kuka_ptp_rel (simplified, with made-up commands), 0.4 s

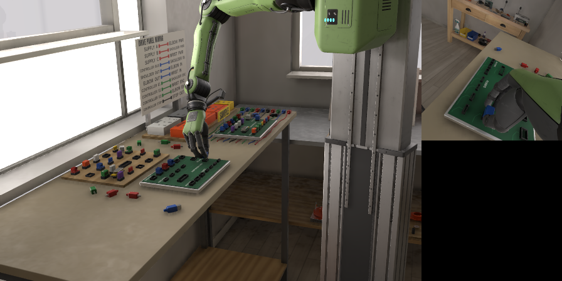R joints -62 81 102 9 72, 249 -390 45, -10 20 -97, 95 33 -3, 14, tips 15 31 124, 24 59 125, 6 60 125, -10 43 56. Torso joints 891. Base. Camera 1311 617 545, -70 -65 -30, -67 74 -4

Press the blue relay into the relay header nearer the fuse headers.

PTP_REL {A1 1.16, A2 -3.22, A3 0.87, A4 -3.36, A5 -2.04}
GRIP(0.0)
SET_thumb({thumb_x -0.8, thumb_y 1.4, thumb_z -0.3})
SET_index({index_x -0.4, index_y 0.4, index_z 0.9})
SET_torso({t1 1.1})
